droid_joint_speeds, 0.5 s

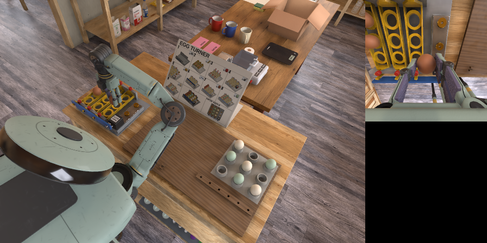R joints 0 119 -66 98 -57 107 97, 453 363 143, 0 -1 -100, 21 -98 1, 40. Torso joints 524. Base. Camera 144 -388 985, 44 41 -80, 73 -68 4

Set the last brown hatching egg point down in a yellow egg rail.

[-0.76, 0.02, -0.36, -0.59, -0.17, -0.02, 0.04, 0.68, 0.001, 0.000, 0.000, 0.000]
